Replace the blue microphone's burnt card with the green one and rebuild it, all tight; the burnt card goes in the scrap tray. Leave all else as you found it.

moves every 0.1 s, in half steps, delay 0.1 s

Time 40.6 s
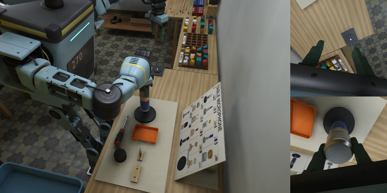C545 R498673434501600501456500590052e469615362 L516633504500600500439500579062e479586572

R500500496498384502500
R500500496498384502500
R500500496498382502500
R500500496500382502500
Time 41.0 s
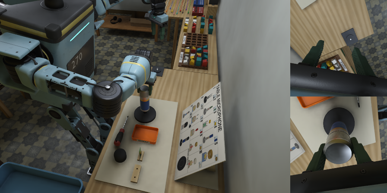C545 R498673434500600500401500511052e469612362 L516633504500600500439500579062e479586572

R500500496500384502500
R502500496498384502500
R502498496498382502500
R502498496498382502500
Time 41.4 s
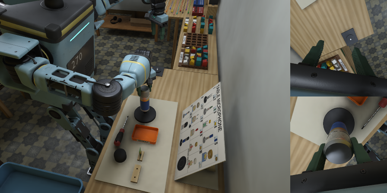C545 R498673434501600501429501430052e470609362 L516633504500600500439500579062e479586572

R502498496498382502500
R502498496498384502500
R502498496496384502500
R502498496496382502500
